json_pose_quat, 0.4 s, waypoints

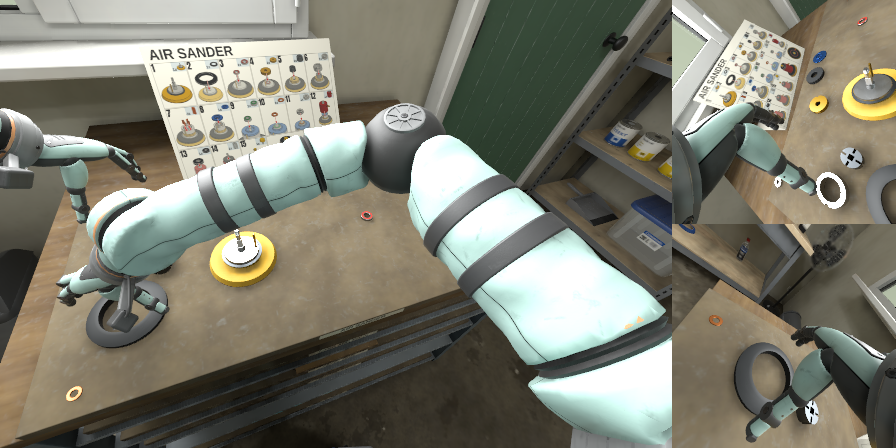R 470 172 62, 1 2 -100, 42 91 2, 81, tips 13 -26 94, 18 104 94, 3 105 96. L 599 151 165, 0 0 -100, -77 64 0, 81, tips 13 10 103, 18 -89 104, 3 -90 105. Base. Head -21 36. Camera 195 -30 476, 60 -29 -74, -35 -93 8
{"right": {"position": [0.470, 0.172, 0.062], "rotation": [0.001, 0.216, 0.976, 0.011], "gripper": 0.081, "thumb": [0.013, -0.026, 0.094], "index": [0.018, 0.104, 0.094], "middle": [0.003, 0.105, 0.096]}, "left": {"position": [0.599, 0.151, 0.165], "rotation": [0.002, 0.425, -0.905, 0.001], "gripper": 0.081, "thumb": [0.013, 0.010, 0.103], "index": [0.018, -0.089, 0.104], "middle": [0.003, -0.090, 0.105]}, "base": [0.000, 0.000, 0.000], "head": [-0.369, 0.621]}

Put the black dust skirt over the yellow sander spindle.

{"right": {"position": [0.480, 0.177, 0.058], "rotation": [0.003, 0.217, 0.976, 0.013], "index": [0.018, 0.105, 0.094]}, "base": [0.000, 0.001, 0.001], "head": [-0.364, 0.620]}
